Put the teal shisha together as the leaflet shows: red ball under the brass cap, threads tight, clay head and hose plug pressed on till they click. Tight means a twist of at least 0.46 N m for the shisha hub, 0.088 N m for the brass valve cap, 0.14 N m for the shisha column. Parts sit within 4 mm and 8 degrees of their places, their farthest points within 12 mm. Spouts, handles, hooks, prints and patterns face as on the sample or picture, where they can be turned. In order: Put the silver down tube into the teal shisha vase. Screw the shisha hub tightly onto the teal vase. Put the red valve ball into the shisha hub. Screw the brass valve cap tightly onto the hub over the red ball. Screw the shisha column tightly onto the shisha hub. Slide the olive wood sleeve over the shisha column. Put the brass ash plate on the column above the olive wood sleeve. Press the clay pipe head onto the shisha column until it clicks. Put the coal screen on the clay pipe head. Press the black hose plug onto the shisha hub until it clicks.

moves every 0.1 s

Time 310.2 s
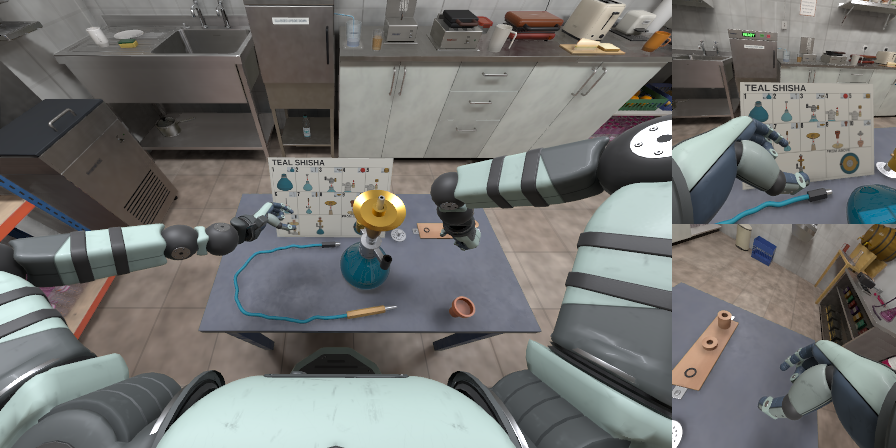C555 R584638335494594533591519462028t513511604i513568605m505536562r492534555e584539296 L467630346575563520525500403028t512489604i512433606m505463562r492466555e386568277 E500555

R503503491497518503500 L491508497500497499500
R503504491497519503500 L498502498500499499500
R503505491497519503500e495503505
R503505490497518503500e494502504
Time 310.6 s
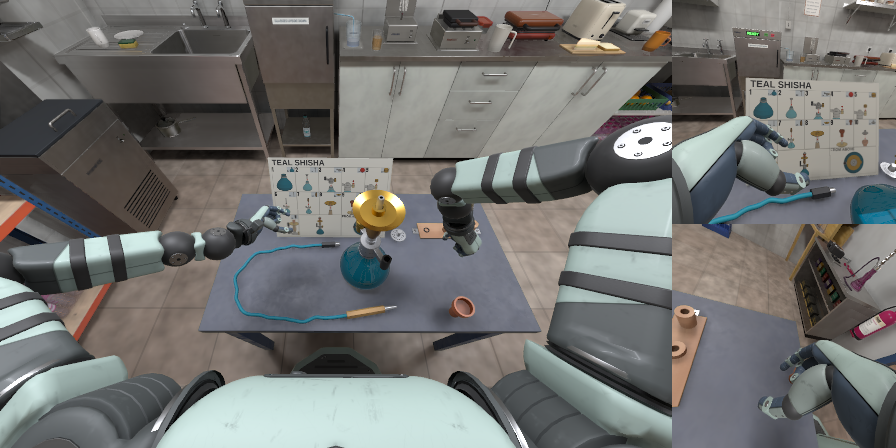C555 R585640331499595530575520437028t513511604i513568605m505536562r492534555e582540297 L466631346576562521526500403028t512489604i512433606m505463562r492466555e384570275 E500555

R503504489497518502500
R503505488497518503500
R503505489497518503500 L501499499
R504505488496519503500
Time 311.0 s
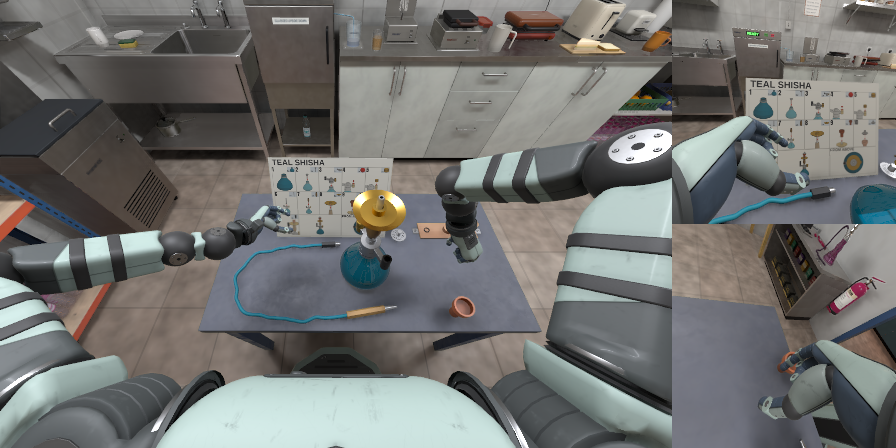C555 R586642327503597525554519418028t513511604i513568605m505536562r492534555e584542298 L466631346576562520526500403028t512489604i512433606m505463562r492466555e384570275 E500555

R504505488497519503500
R503506487497518502500
R503507486497518502500 L500499499
R504507486497519503500
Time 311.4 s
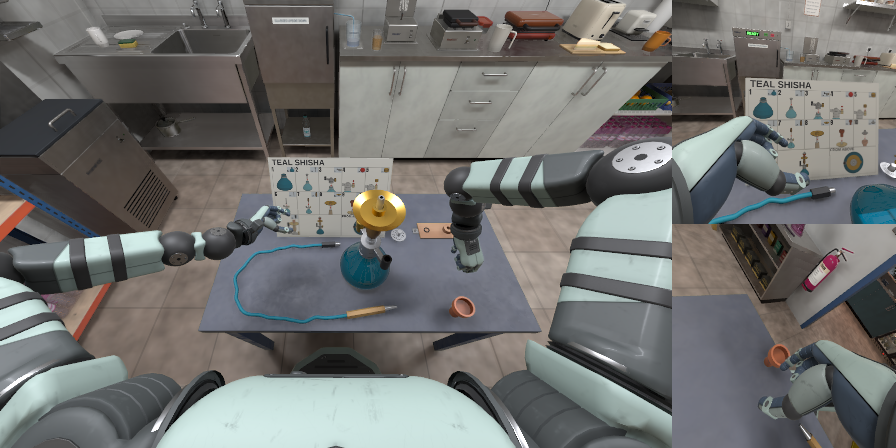C555 R588645321506598519528517406028t513511604i513568605m505536562r492534555e588546297 L466631346576562520526500403028t512489604i512433606m505463562r492466555e384570275 E500555

R505507485497519503500
R505507484497518503500
R505507484497518503500
R505507483497518503500
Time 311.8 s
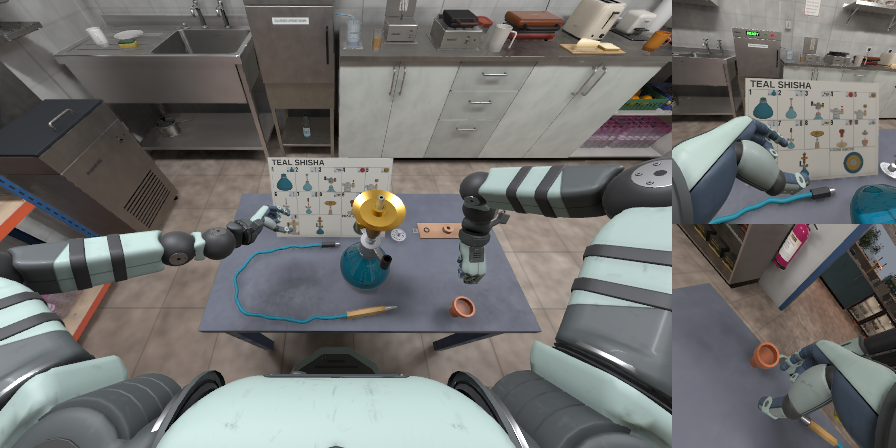C555 R590648314505599513500513401028t513511604i513568605m505536562r492534555e595550294 L466631346576562520526500403028t512489604i512433606m505463562r492466555e384570275 E500555

R505508482497518503500
R505509482497518502500
R505510481497519502500
R506510480497519503500
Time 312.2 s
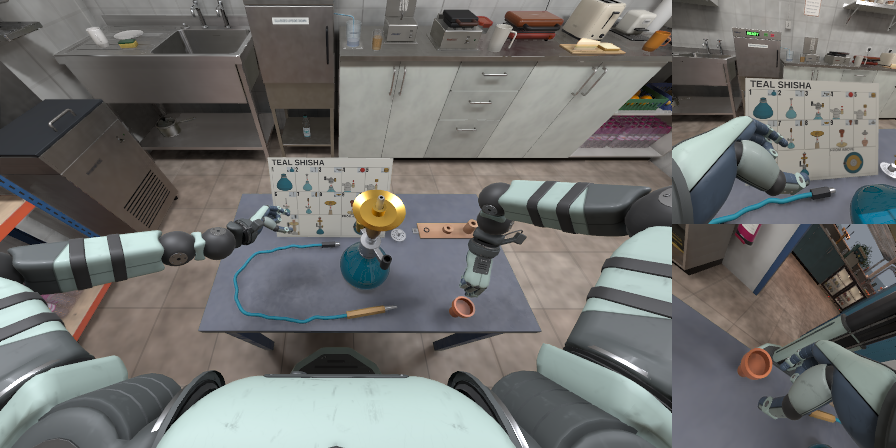C555 R592653306505600507472508404028t513511604i513568605m505536562r492534555e604555289 L466631346576562520526500403028t512489604i512433606m505463562r492466555e384570275 E500555

R506510479497518503500
R506510479497518503500
R506509480497517503500
R505508483498515502500
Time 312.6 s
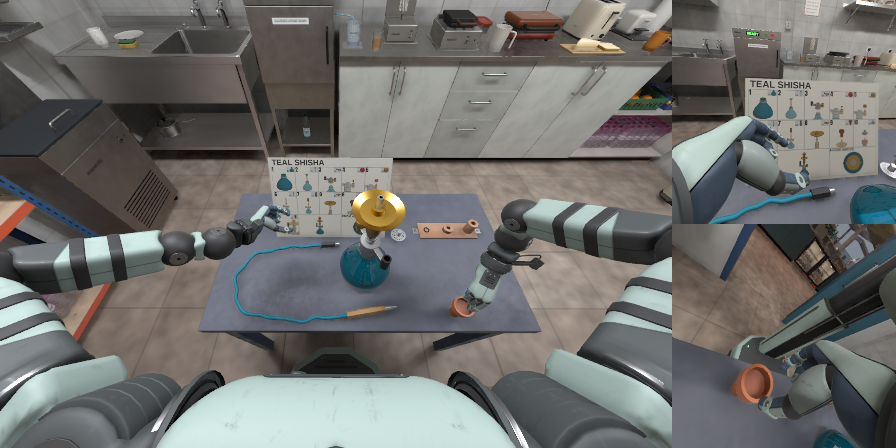C555 R595657298501600501447502415028t513511604i513568605m505536562r492534555e613560281 L466631346576562520526500403028t512489604i512433606m505463562r492466555e384570276 E500555

R503505489499509501500
R500501496499503500500
R499499499
hold
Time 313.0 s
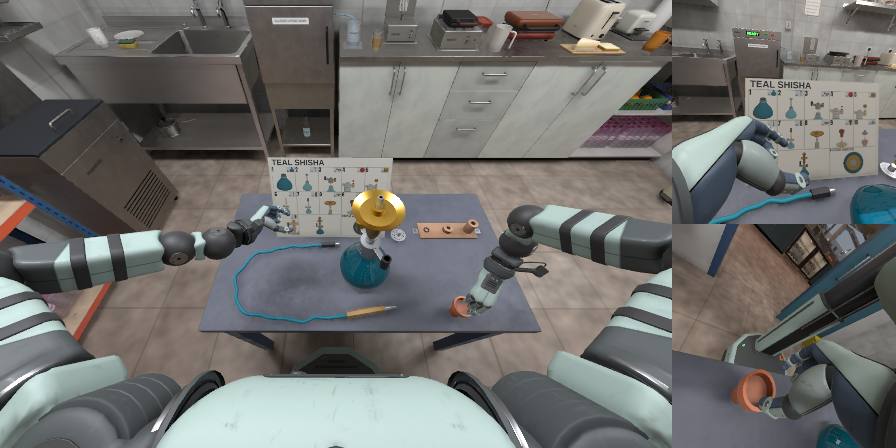C555 R595658296501600500443501418028t513511604i513568605m505536562r492534555e615562278 L466631346576562520526500403028t512489604i512433606m505463562r492466555e384570276 E500555

hold
Rt500498501i500503501m500500504r500500501
Rt500491501i502510501m499502517r500499512
Rt500484500i504514501m498519535r499506532
Rt500482498i505517498m498547537r497537544
